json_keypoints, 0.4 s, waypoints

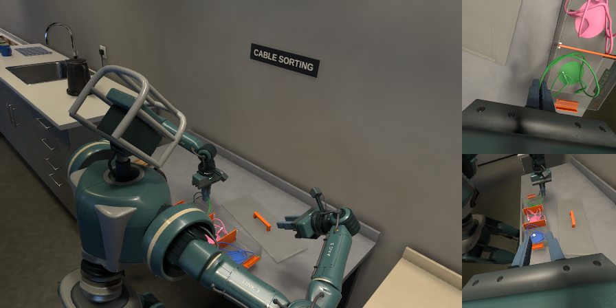R 401 -276 247, 0 85 -53, 100 1 1, 30. L 449 142 81, 0 -1 -100, -100 3 0, 3. Base. Camera -323 -706 917, 64 60 -48, 71 -70 7
{"right": {"points": [401.0, -377.4, 310.8, 375.7, -276.1, 246.5, 426.0, -275.8, 246.9]}, "left": {"points": [448.7, 142.9, 201.5, 437.0, 142.0, 81.5, 460.2, 141.2, 81.5]}, "base": [0.0, 0.0, 0.000]}

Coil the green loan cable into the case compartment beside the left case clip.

{"right": {"points": [400.8, -377.3, 310.6, 375.5, -276.1, 246.3, 425.9, -275.8, 246.6]}, "left": {"points": [420.4, 144.8, 213.0, 409.3, 139.2, 93.0, 432.6, 147.8, 93.0]}, "base": [0.1, 0.1, 0.000]}
